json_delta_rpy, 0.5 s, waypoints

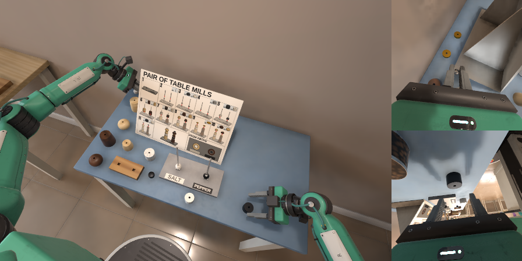R 493 -244 66, -18 69 -70, -97 -26 0, 60. L 743 379 102, 28 -68 -68, -93 -37 -1, 12. Base. Camera 242 -109 806, 50 21 -84, 45 -89 4

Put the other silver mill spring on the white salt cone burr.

{"left": {"position": {"x": -98.1, "y": 6.1, "z": 40.9}, "rotation": {"roll": 1.4, "pitch": 1.0, "yaw": -1.5}, "grip": 0.00}, "base": {"forward": 0.0, "left": -0.1, "turn_left": 0.0}}
